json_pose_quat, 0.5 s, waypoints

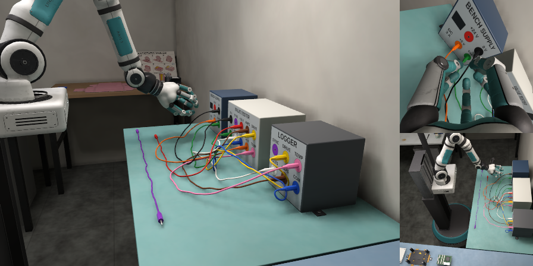R 610 148 130, 85 3 -52, -1 -100 -8, 31, tips 0 -23 146, 22 -7 146, 14 19 146, -14 19 146, -22 -8 146. Base. Camera 217 -1003 393, 33 90 -29, 94 -35 -1
{"arm": {"position": [0.610, 0.148, 0.130], "rotation": [0.031, -0.871, 0.024, -0.489], "gripper": 0.031, "thumb": [0.000, -0.023, 0.146], "index": [0.022, -0.007, 0.146], "middle": [0.014, 0.019, 0.146], "ring": [-0.014, 0.019, 0.146], "little": [-0.022, -0.008, 0.146]}, "base": [0.000, 0.000, 0.000]}

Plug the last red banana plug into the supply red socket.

{"arm": {"position": [0.547, 0.160, 0.106], "rotation": [0.005, -0.923, -0.217, -0.317], "gripper": 0.032, "thumb": [0.000, -0.024, 0.146], "index": [0.023, -0.008, 0.146], "middle": [0.014, 0.020, 0.146], "ring": [-0.015, 0.020, 0.147], "little": [-0.023, -0.007, 0.146]}}
